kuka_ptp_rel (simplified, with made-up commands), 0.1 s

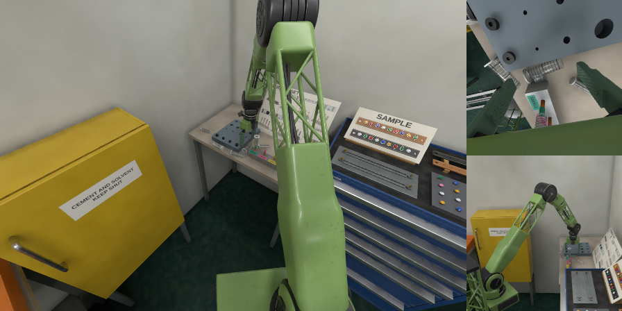R joints -2 43 104 4 35 133, 843 30 64, -4 3 -100, 72 -69 -6, 104. Torso joints 616. Base. Head -5 44. Camera 21 187 741, 72 -6 -69, -9 -100 0

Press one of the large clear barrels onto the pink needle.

PTP_REL {A1 0.01, A2 0.17, A3 0.05, A4 0.03, A5 -0.21, A6 -0.04}
